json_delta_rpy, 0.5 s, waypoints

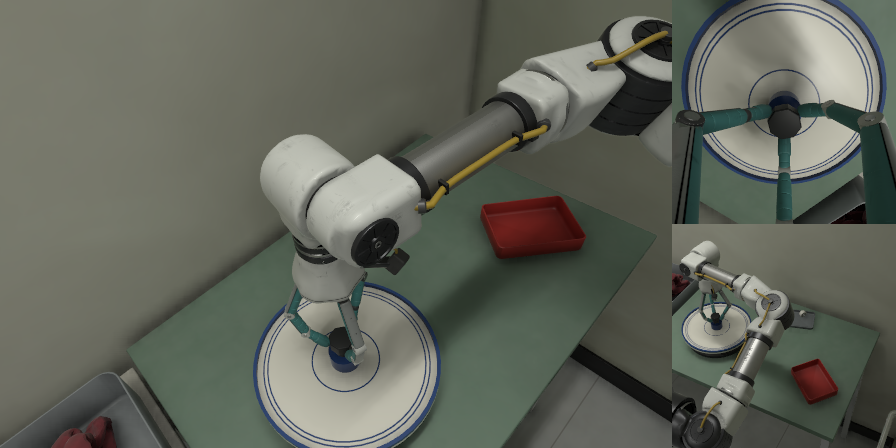R 584 118 109, -1 0 -100, -22 98 0, 32, tips 0 -22 199, 20 12 199, -19 12 199. Base. Camera 321 304 667, 55 -44 -71, -70 -70 -11

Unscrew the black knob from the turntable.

{"arm": {"position": {"x": -0.3, "y": -0.5, "z": 0.0}, "rotation": {"roll": 0.1, "pitch": -0.6, "yaw": 70.3}, "grip": 0.10, "thumb": {"thumb_x": 0.0, "thumb_y": 10.8, "thumb_z": -2.6}, "index": {"index_x": -15.0, "index_y": -11.2, "index_z": -5.3}, "middle": {"middle_x": 14.2, "middle_y": -6.9, "middle_z": -4.5}}, "base": {"forward": 0.0, "left": 0.1, "turn_left": 0.0}}
